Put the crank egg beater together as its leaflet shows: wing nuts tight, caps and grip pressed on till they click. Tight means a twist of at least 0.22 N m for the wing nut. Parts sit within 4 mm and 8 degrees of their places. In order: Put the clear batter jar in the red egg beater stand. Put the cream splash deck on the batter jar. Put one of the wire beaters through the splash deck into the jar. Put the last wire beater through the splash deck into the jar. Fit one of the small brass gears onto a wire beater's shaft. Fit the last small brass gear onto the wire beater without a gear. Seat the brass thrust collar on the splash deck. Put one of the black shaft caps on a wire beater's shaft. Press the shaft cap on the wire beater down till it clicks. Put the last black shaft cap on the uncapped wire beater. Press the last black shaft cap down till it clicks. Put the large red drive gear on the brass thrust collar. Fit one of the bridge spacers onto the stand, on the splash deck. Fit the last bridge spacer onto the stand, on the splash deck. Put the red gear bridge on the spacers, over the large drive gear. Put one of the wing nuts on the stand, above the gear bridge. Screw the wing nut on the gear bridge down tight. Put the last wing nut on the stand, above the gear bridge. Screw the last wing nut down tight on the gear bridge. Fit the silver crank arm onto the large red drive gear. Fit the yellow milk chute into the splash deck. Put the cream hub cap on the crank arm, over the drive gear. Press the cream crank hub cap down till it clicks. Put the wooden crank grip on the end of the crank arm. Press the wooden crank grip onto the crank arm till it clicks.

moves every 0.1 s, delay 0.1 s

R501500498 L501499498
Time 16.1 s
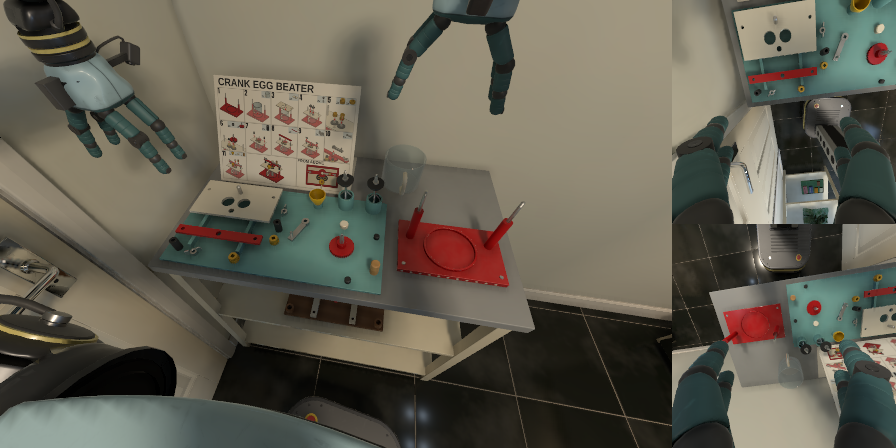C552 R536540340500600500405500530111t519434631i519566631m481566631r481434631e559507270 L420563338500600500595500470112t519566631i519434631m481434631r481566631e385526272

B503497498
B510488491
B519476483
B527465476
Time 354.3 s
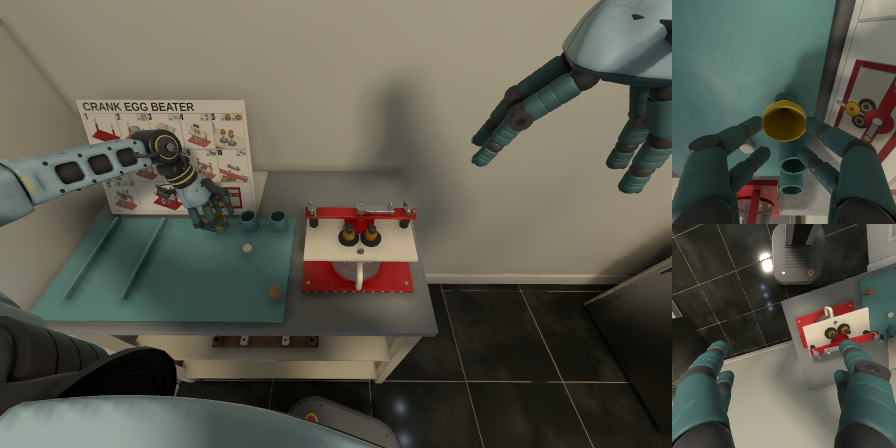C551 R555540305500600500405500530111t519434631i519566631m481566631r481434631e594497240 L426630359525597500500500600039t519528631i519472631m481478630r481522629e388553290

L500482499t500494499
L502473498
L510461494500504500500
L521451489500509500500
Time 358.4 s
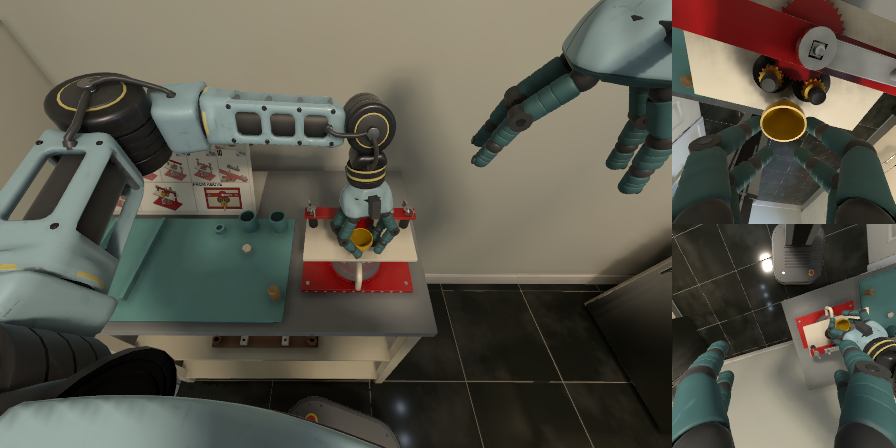C551 R554541305500600500405500530111t519434631i519566631m481566631r481434631e593497240 L513602320505597476597501525039t519527631i519472631m481481629r481519629e435542319

hold
hold
L499502499
hold
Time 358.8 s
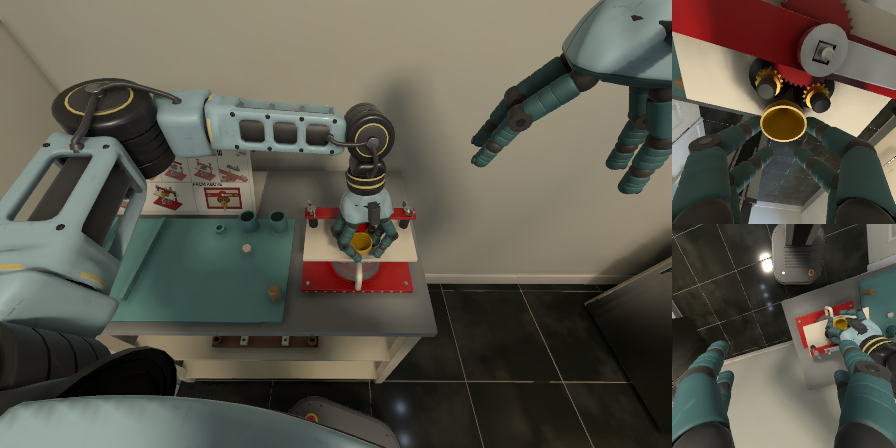C552 R554541305500600500405500530111t519434631i519566631m481566631r481434631e593497240 L513605320505597476597501525039t519527631i519472631m481481629r481519629e435544320

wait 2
L500500499t500497500i500505499
Lt500499500i500499500
Lt500502500i500498500m500498500r500502500
Lt500504500i500496500m500495500r500505500
Lt500509500i500492500m500487501r500514501
Lm500487501r500514501
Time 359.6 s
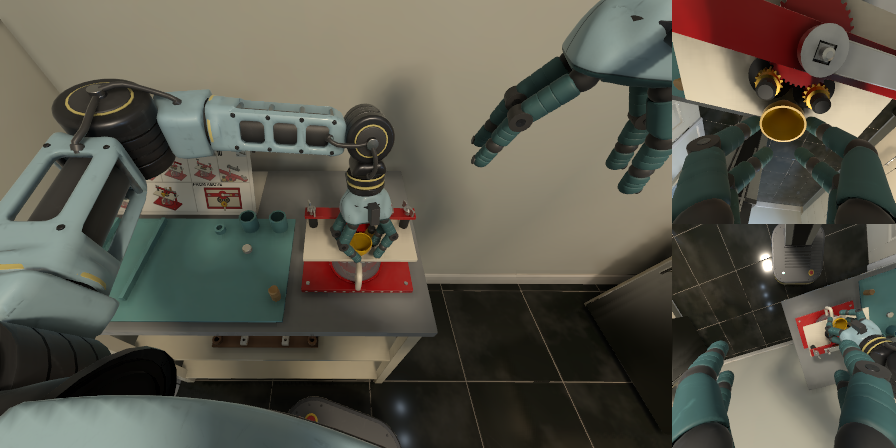C551 R554541305500600500405500530111t519434631i519566631m481566631r481434631e593497240 L513605320505597477597501525043t519529631i519469631m481479629r481520629e435544320

Lt500504500i500497500m500489501r500511501
Lm500493501r500506501
hold
L499499499r500502500
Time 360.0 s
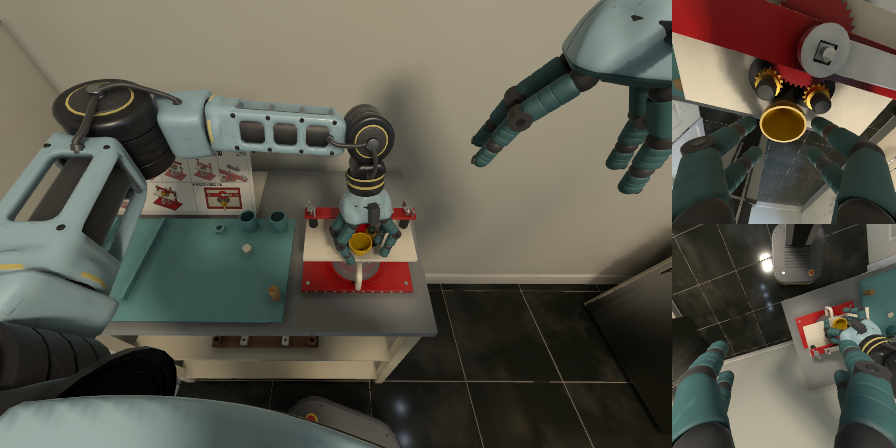C552 R554541305500600500405500530111t519434631i519566631m481566631r481434631e593497240 L513605320505597477597501525056t519536631i519464631m481467630r481533631e435544320

L499494499r500501500
L499487499
L499475499
L499461499
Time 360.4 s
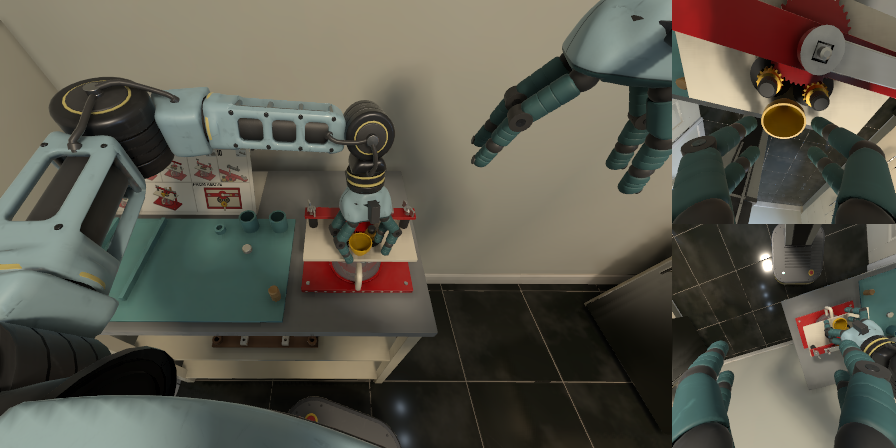C552 R554541305500600500405500530111t519434631i519566631m481566631r481434631e593497240 L513603320505597477597501526055t519536631i519464631m481465631r481535631e435543320

L492450501500499500500e493477495
L478444505500495500500
L459451511500491500500
L441466517499487500500
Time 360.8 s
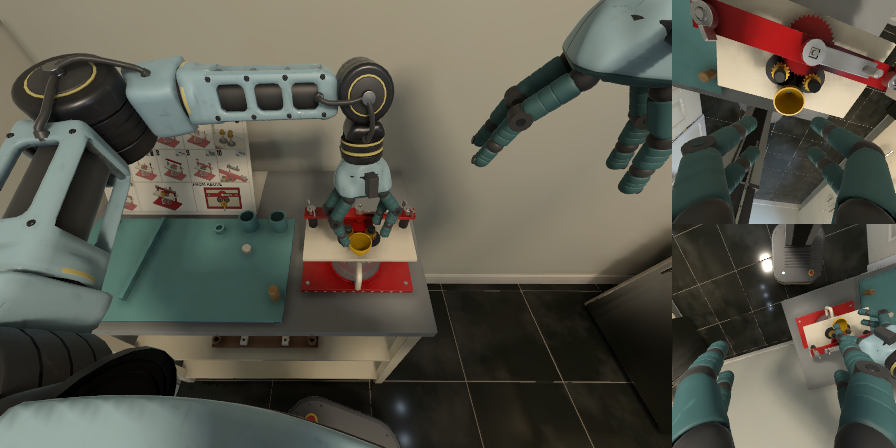C552 R554541305500600500405500530111t519434631i519566631m481566631r481434631e593497240 L510588321506597477596501528055t519536631i519464631m481465631r481535631e432537318

L428482521499485500500
L421493523499483500500
L420503523499483500500
L421514523499483500500
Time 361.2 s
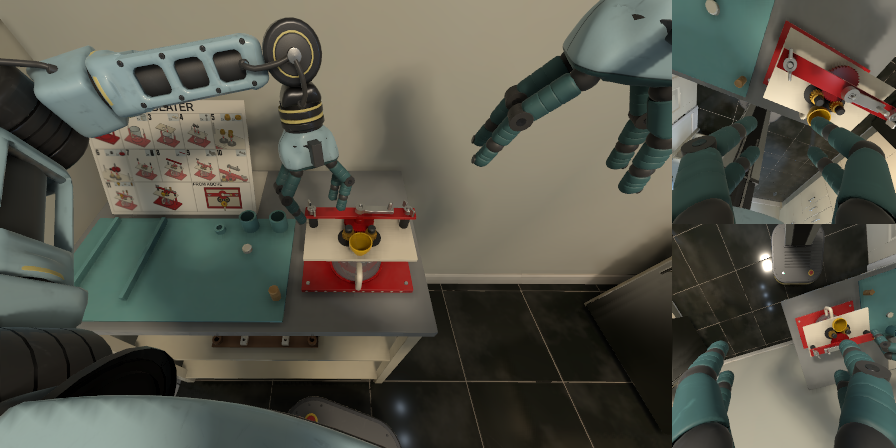C552 R555541305500600500405500530111t519434631i519566631m481566631r481434631e594497240 L489582327511597478590500543055t519536631i519464631m481465631r481535631e415536312

L428528521500484500500
L436545518500486500500
L446558515500488501500
L454568512500490501500e477520478
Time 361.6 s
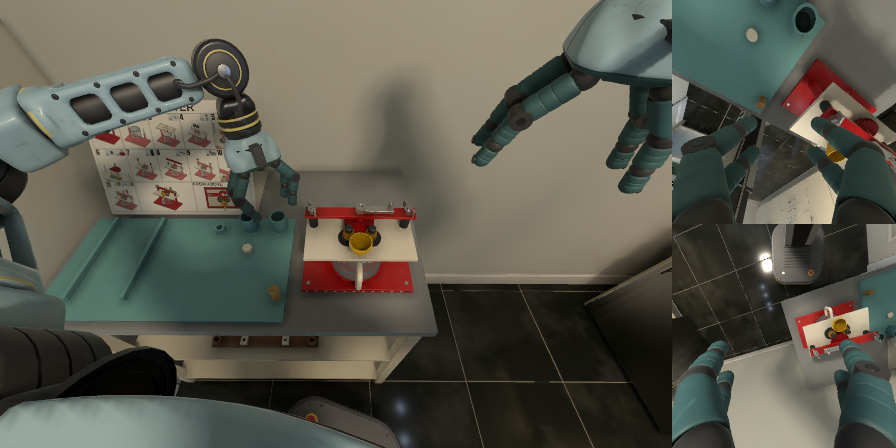C551 R555540305500600500405500530111t519434631i519566631m481566631r481434631e594497240 L467591334516597480582499558055t519536631i519464631m481465631r481535631e398543302

L459572511500491501500e485515483
L462574510501492501500e487515487
L465572509501492501500
L468566507501493500500
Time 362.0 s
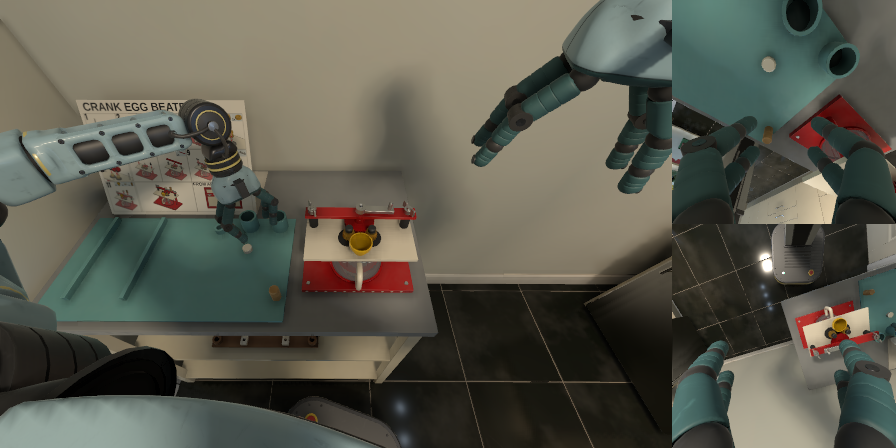C551 R555541305500600500405500530111t519434631i519566631m481566631r481434631e594497240 L454613338517596480576500565055t519536631i519464631m481465631r481535631e392549295

L474555505501494500500
L481543503
L489529502
L495517500501499501500
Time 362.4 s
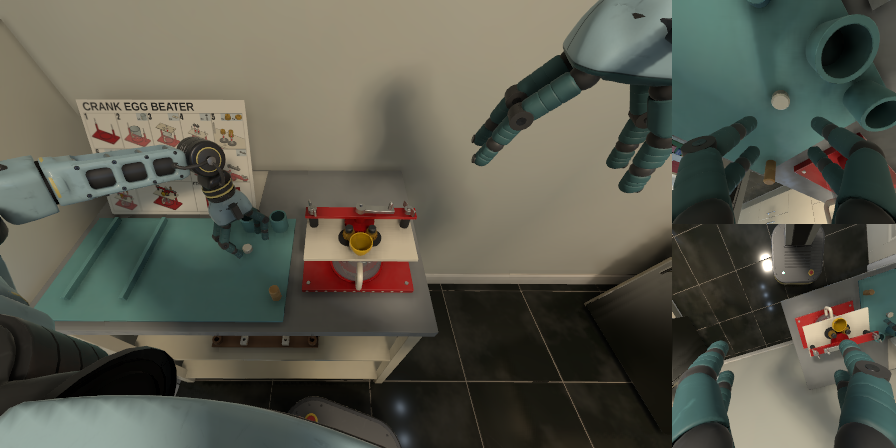C552 R555540305500600500405500530111t519434631i519566631m481566631r481434631e594497240 L447629340519596481572499570055t519536631i519464631m481465631r481535631e391553294

hold
hold
hold
hold
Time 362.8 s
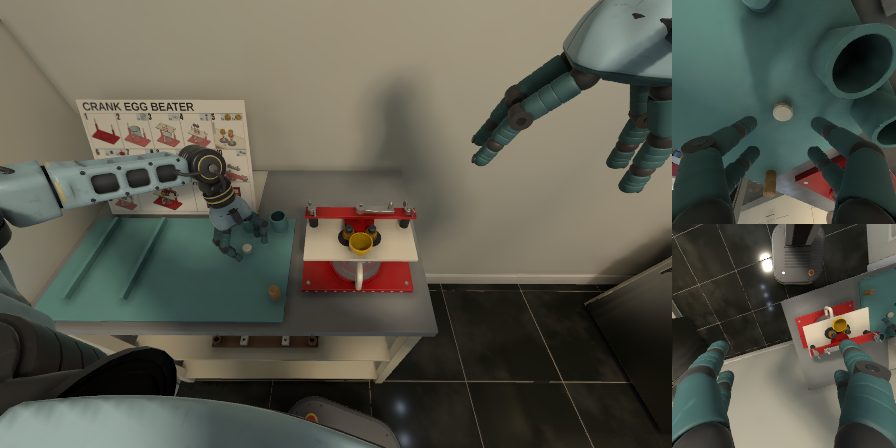C551 R555540305500600500405500530111t519434631i519566631m481566631r481434631e594497240 L446633341518597482571500570055t519536631i519464631m481465631r481535631e391554294

hold
hold
L501499499
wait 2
L501504498t500495500i500505500m500505500r500495500
L502510497500499501500
L501514497t500495500i500505500r500495500
L501514498t500495500i500505500m500505500r500495500
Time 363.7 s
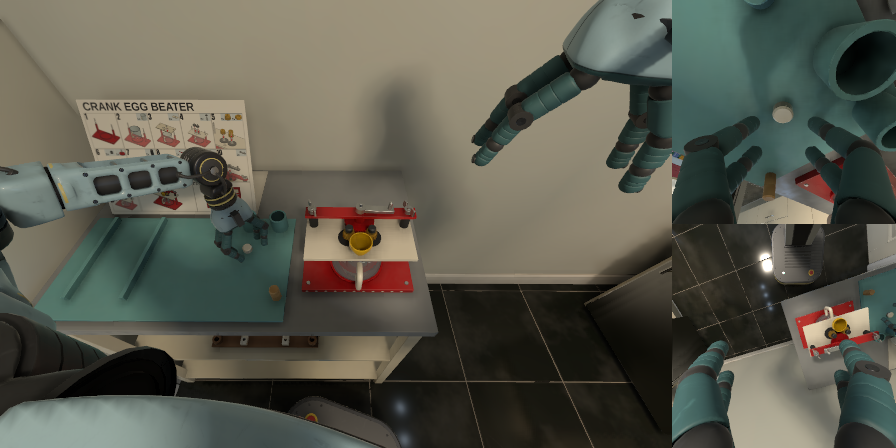C551 R555540305500600500405500530111t519434631i519566631m481566631r481434631e594497240 L446635341518597482571500570047t519532631i519468631m481468631r481532631e391554294

L501510499t500499500i500502500m500502500r500498500
Lt500495499i500508499m500507499r500493499
Lt500498500i500503500m500502500r500498500
Lt500495499i500507499m500507499r500493499
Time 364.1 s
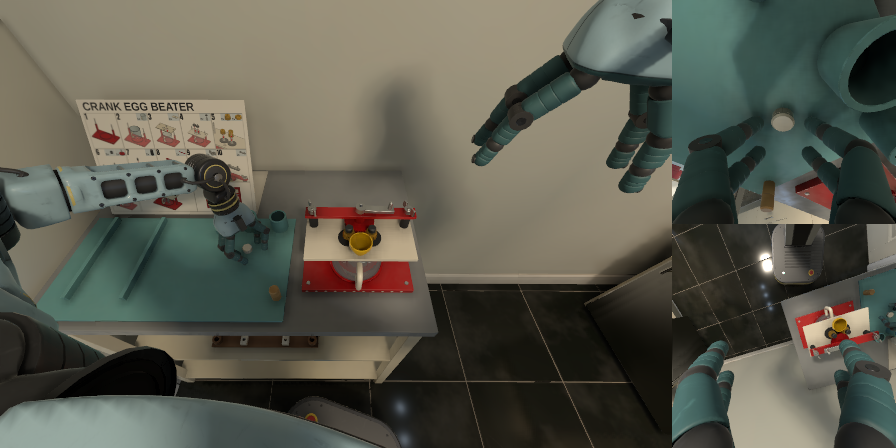C552 R555540305500600500405500530111t519434631i519566631m481566631r481434631e594497240 L446638340518597482571500571038t519527631i519473631m481473631r481527631e392555295

Lt500500501i500499501m500499501r500501501
Li500499500
Lt500496501i500505501m500504501r500496501
Lt500495500i500504500m500504500r500496500
Lt500495498i500507498m500508498r500492498
Lt500493498i500510497m500510497r500490497
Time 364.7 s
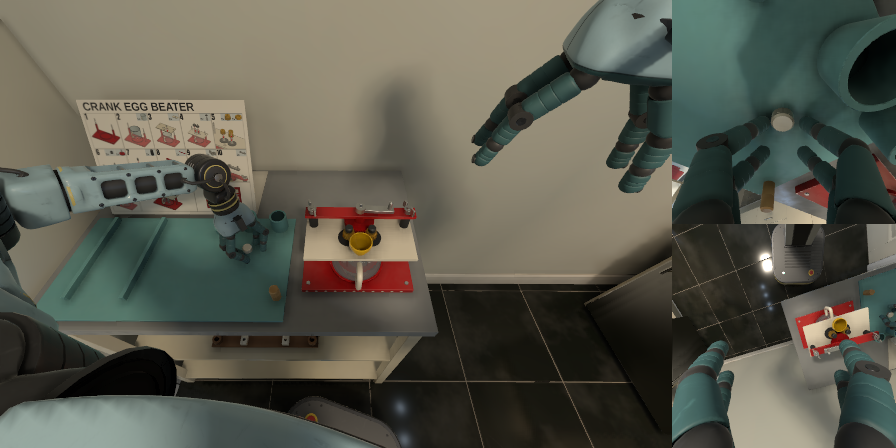C551 R555540305500600500405500530111t519434631i519566631m481566631r481434631e594497240 L446638341518597482571500571028t519522631i519478631m481477631r481522631e392555295

L500499499t500496499i500506498m500506498r500493498
L500496499i500505499m500504499
L501491499t500497500m500502500r500498500
L504482498i500504499m500502500r500498500
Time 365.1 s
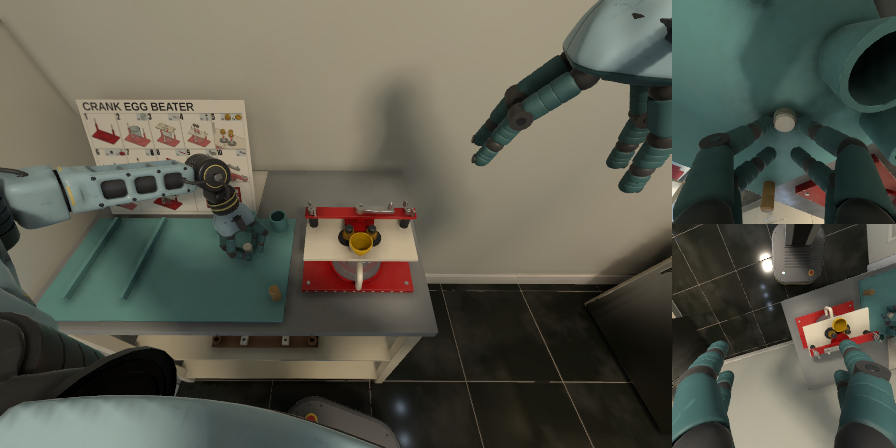C552 R555540305500600500405500530111t519434631i519566631m481566631r481434631e594497240 L446638340518597482571500571021t519519630i519482630m481484629r481515629e392555295

L508473498t500496499i500505499m500502500r500498500
L516460498i500506499m500503500r500498500
L524449498t500496499r500498500
L531438498t500495499i500507499m500503500r500497500e506485508
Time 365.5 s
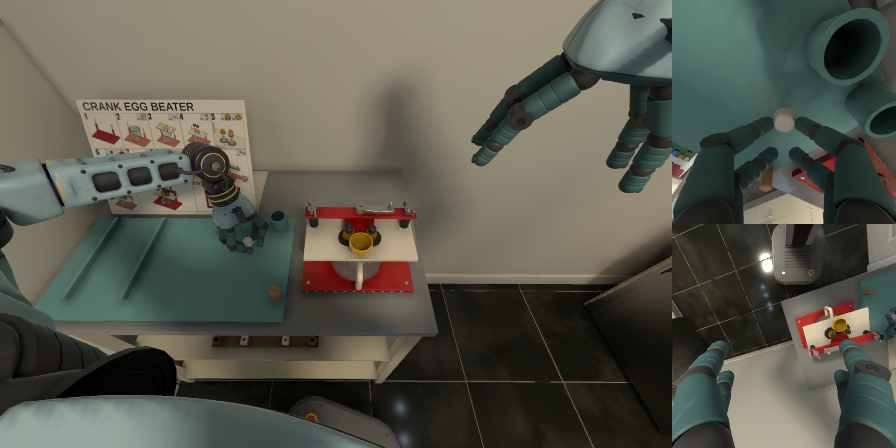C551 R555540305500600500405500530111t519434631i519566631m481566631r481434631e594497240 L449629340518597483571500571020t519518630i519482630m481487629r481513629e391553294

L536431498i500508498r500497499e511482512
L540426498t500495499e515479516
L543426497
L550432497
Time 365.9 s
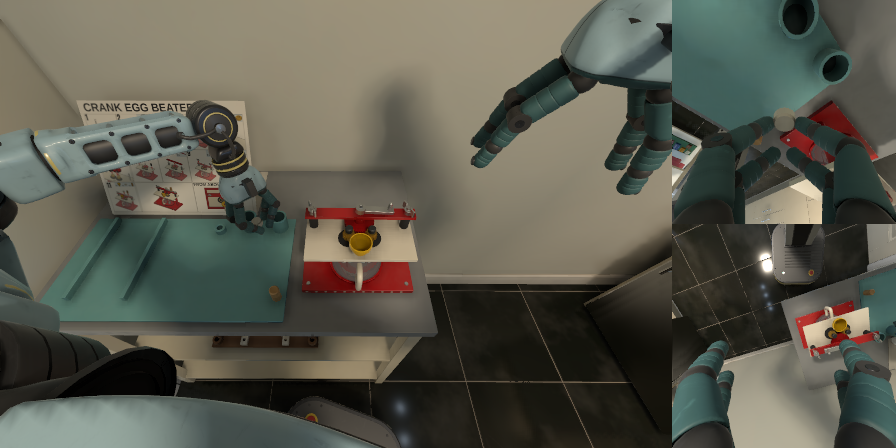C551 R555541305500600500405500530111t519434631i519566631m481566631r481434631e594497240 L460609340518597483570500571019t519518631i519483631m481489629r481510628e393549297

L558441496499501499500
L569456496
L577471496
L583485496
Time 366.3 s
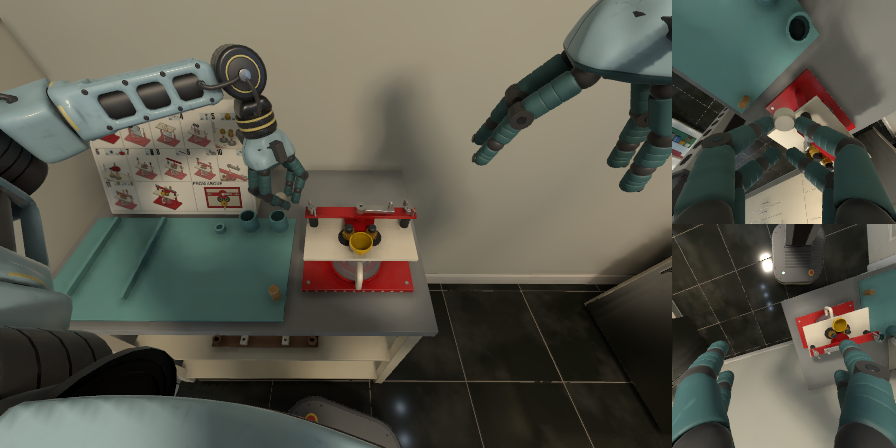C551 R555540305500600500405500530111t519434631i519566631m481566631r481434631e594497240 L478591340518597482571500570019t519518631i519483631m481489629r481510628e403542305

L584493495e564488530
L579498495
L570501495500500498500
L554505496
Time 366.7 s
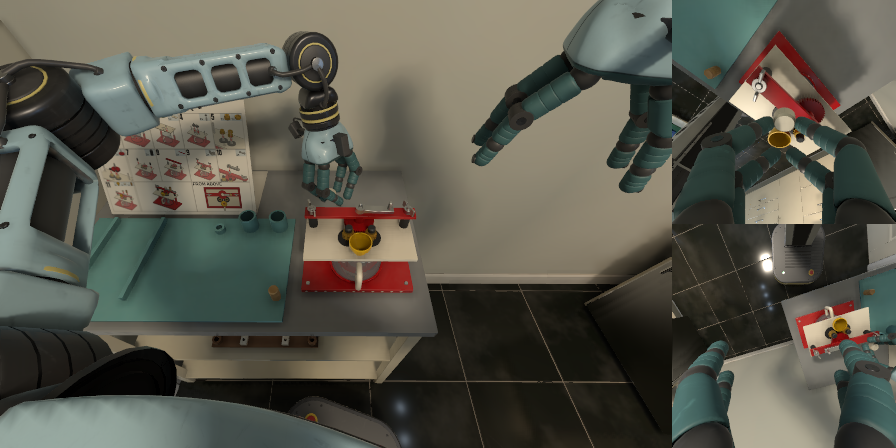C552 R554540305500600500405500530111t519434631i519566631m481566631r481434631e593497239 L503588339517597481571501570019t519518631i519483631m481489629r481510628e422538315

L538508497
L521507498
L510505499
hold
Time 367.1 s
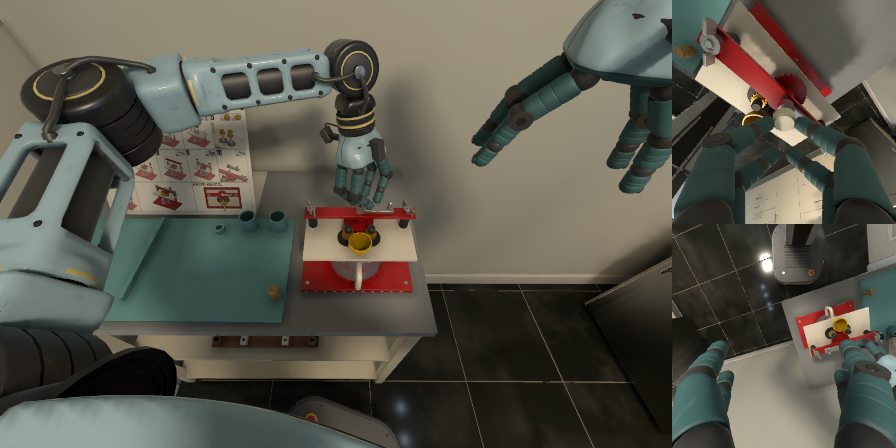C552 R554540305500600500405500530111t519434631i519566631m481566631r481434631e593497239 L514590338518596481571500570019t519518631i519483631m481489629r481510628e433538319

hold
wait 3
L499499499
L498500499
hold
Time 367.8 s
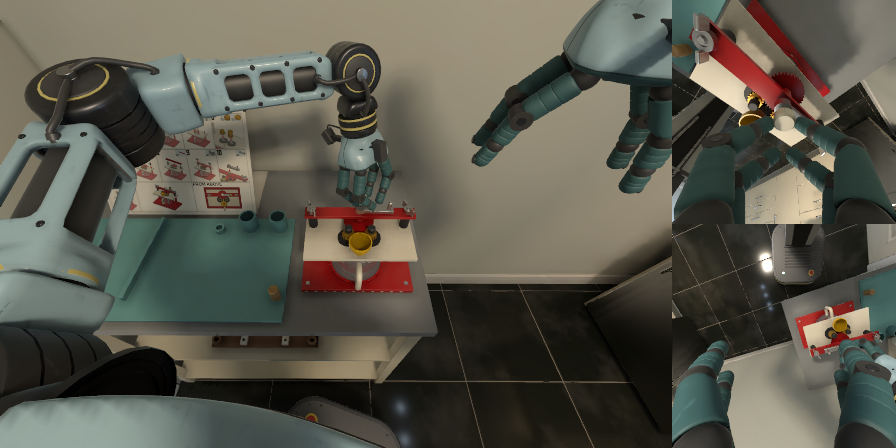C552 R554540305500600500405500530111t519434631i519566631m481566631r481434631e593497240 L515591339519596481571500570019t519518631i519483631m481489629r481510628e434538319

hold
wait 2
L500500498501500501500
L501502497502500502500
L501504497
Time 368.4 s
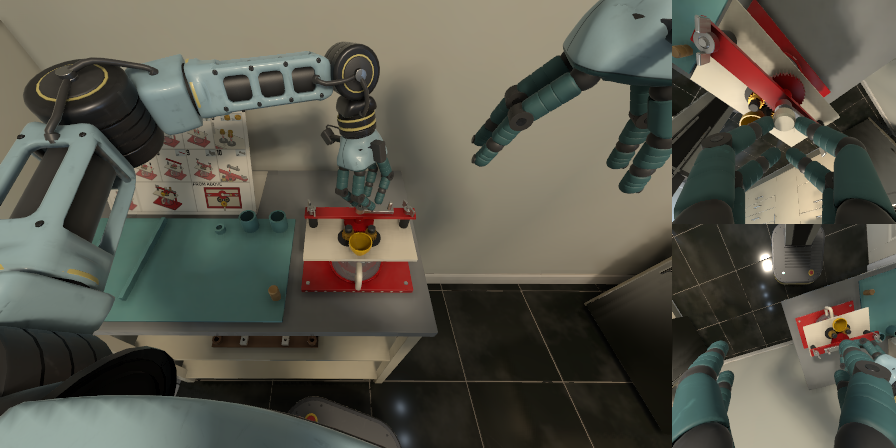C552 R554540305500600500405500530111t519434631i519566631m481566631r481434631e593497239 L515591339519596482571500570019t519518631i519483631m481489629r481510628e434538319

L501505497
L500506498
L500506499
hold
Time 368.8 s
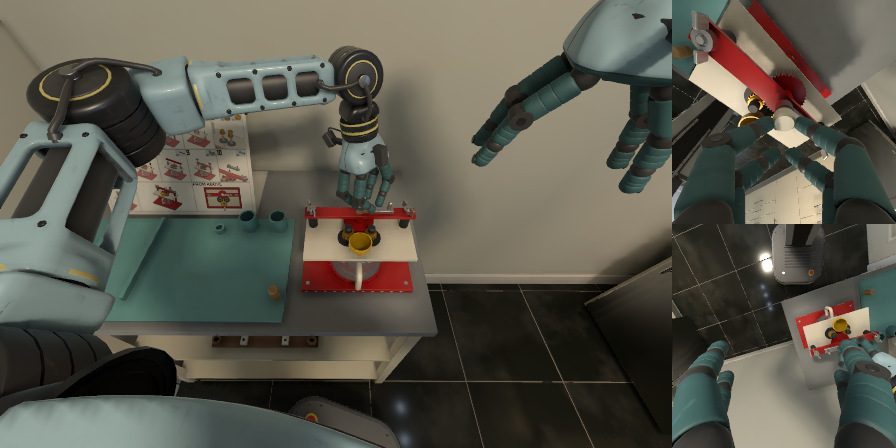C552 R554540305500600500405500530111t519434631i519566631m481566631r481434631e593497240 L515592338517597483571500570019t519518631i519483631m481489629r481510628e434539319

hold
hold
hold
hold
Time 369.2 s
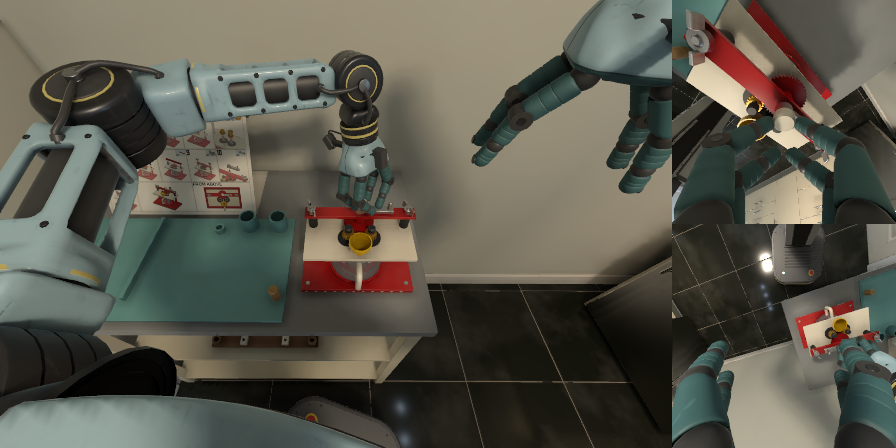C552 R554540305500600500405500530111t519434631i519566631m481566631r481434631e593497240 L515594338517597483571500570019t519518631i519483631m481489629r481510628e435539319

Lt500496499i500506498
Lt500499500i500502500
Lt500501500i500499500m500499500r500501500
Lt500503500i500497500m500496500r500503500
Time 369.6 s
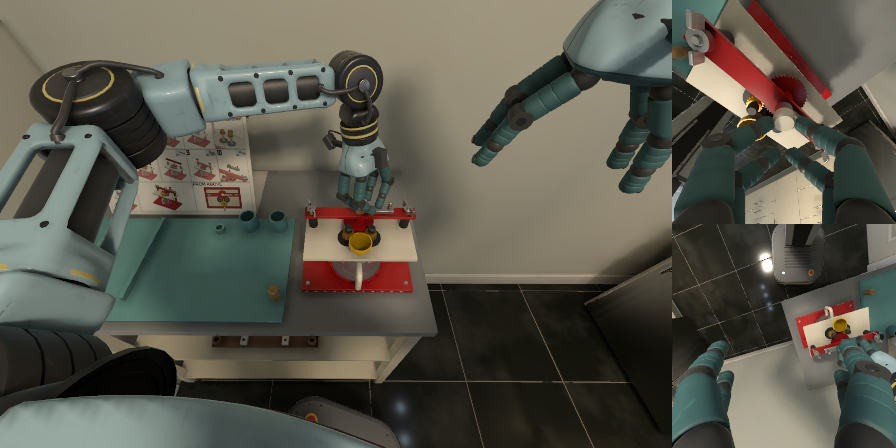C552 R554540305500600500405500530111t519434631i519566631m481566631r481434631e593497240 L515594338517597483571500570020t519518631i519482631m481489629r481510628e435539319

Lt500505500i500495500m500494501r500506501
Lt500506500i500494500m500490501r500510502
Lt500503500i500496500m500491501r500510502
Lm500493501r500508502
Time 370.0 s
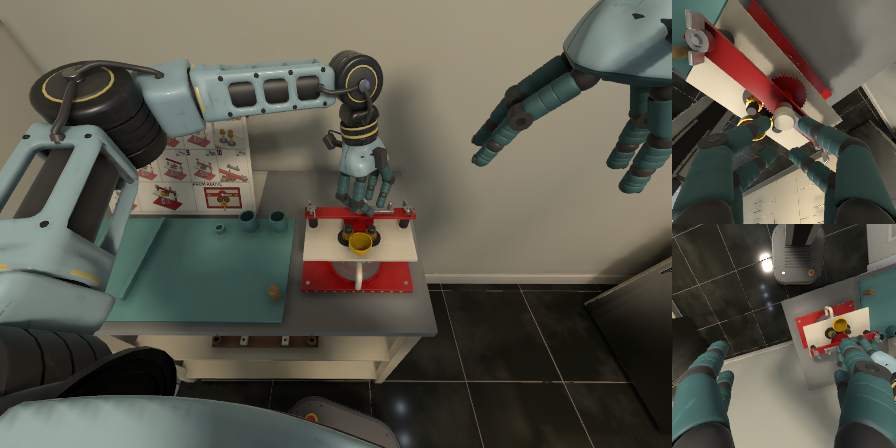C552 R554540305500600500405500530111t519434631i519566631m481566631r481434631e593497240 L515594338517597483571500570029t519523631i519478631m481484630r481515629e435539319

Lm500496501r500505501
Lr500503501
L499498498501500501500
L500496498505499505500m500499500
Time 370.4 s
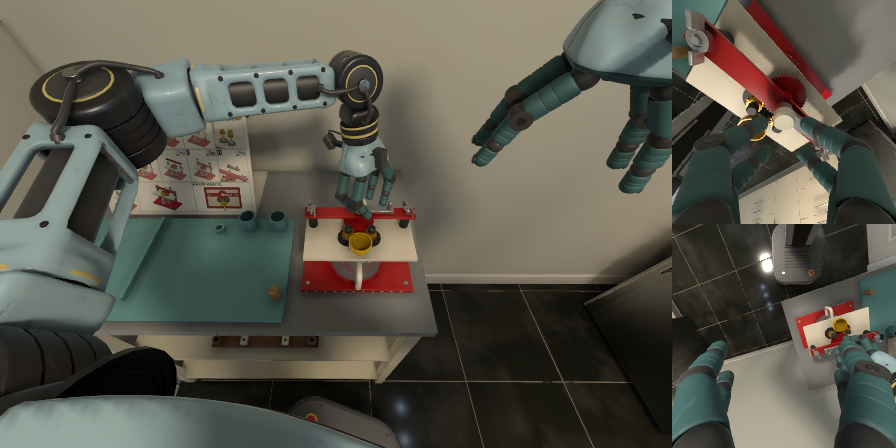C552 R554540305500600500405500530111t519434631i519566631m481566631r481434631e593497240 L515594338517597483571500570032t519524631i519476631m481477631r481523631e435539319

L500493498510499510500r500501500
L501493498513499513500
L501494497514500514500
L501496498511500511500
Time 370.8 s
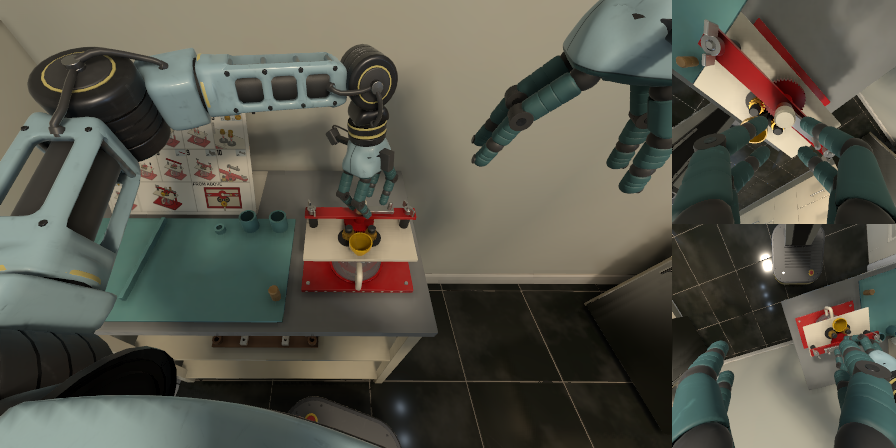C552 R554540305500600500405500530111t519434631i519566631m481566631r481434631e593497239 L515592338508599493571500571032t519524631i519476631m481476631r481524631e437536319

hold
hold
hold
hold
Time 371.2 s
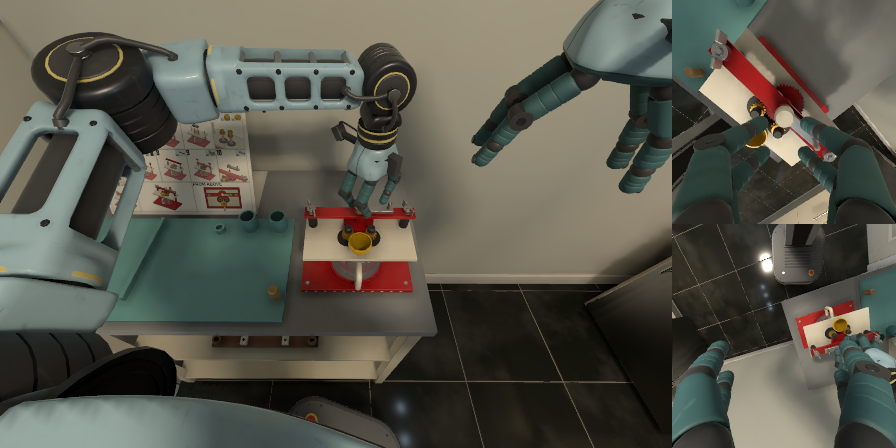C551 R554540305500600500405500530111t519434631i519566631m481566631r481434631e593497240 L515591338500600500571500571032t519524631i519476631m481476631r481524631e441533318

hold
Lt500495500i500505500m500504500r500495500
hold
Li500505500m500504500r500495500
Lt500495500i500505500m500504500r500495500
